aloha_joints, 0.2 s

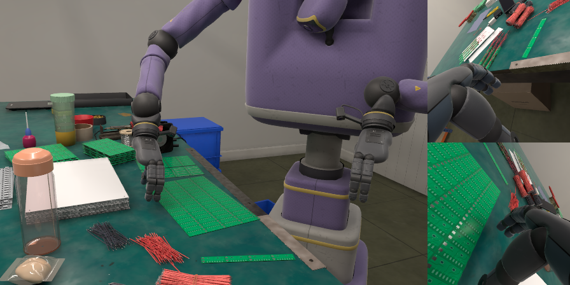R joints 10 54 -41 91 55 -24 -27, 408 -347 784, 16 -13 -98, 71 70 3, 83, tips 17 -11 104, 26 92 107, 7 92 107. L joints 24 33 -73 120 -6 -83 77, 331 110 851, 0 0 -100, -100 0 0, 83, tips 17 11 104, 26 -92 107, 7 -92 107. Torso joints 442. Camera 1093 103 1135, -89 -37 -28, -39 92 3
[0.411, 0.582, -1.276, 2.086, -0.112, -1.456, 1.336, 1.00, 0.017, 0.011, 0.104, 0.026, -0.092, 0.107, 0.007, -0.092, 0.107, 0.166, 0.943, -0.721, 1.583, 0.961, -0.423, -0.466, 1.00, 0.017, -0.011, 0.104, 0.026, 0.092, 0.107, 0.007, 0.092, 0.107, 0.442]

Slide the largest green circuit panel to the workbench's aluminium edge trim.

[0.413, 0.611, -1.264, 2.097, -0.097, -1.440, 1.332, 1.00, 0.017, 0.011, 0.104, 0.026, -0.092, 0.107, 0.007, -0.092, 0.107, 0.206, 0.924, -0.774, 1.521, 1.035, -0.396, -0.560, 1.00, 0.017, -0.011, 0.104, 0.026, 0.092, 0.107, 0.007, 0.092, 0.107, 0.442]
